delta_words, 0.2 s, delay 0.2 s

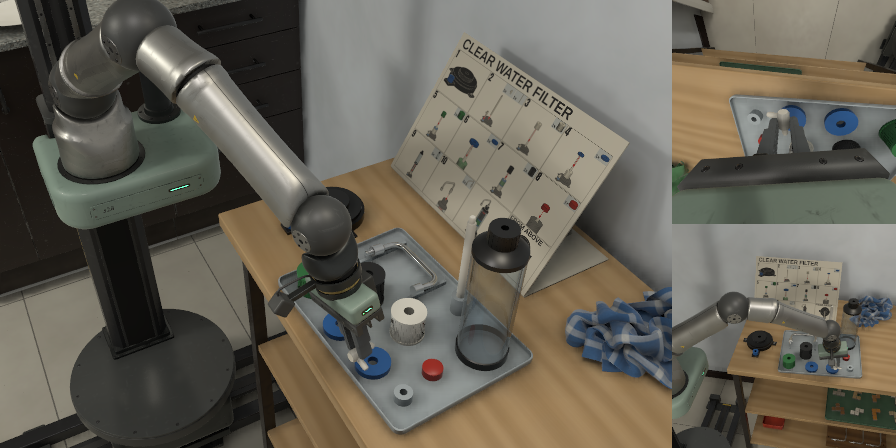R 31 833 700, 23 97 -6, -59 19 79, 16. Base. Camera 906, 0 65 76, 100 0 0

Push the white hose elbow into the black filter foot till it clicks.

R left 52 up 18 away 79 tipaway 5 cw 12 tipleft 10 close 4 B500500500
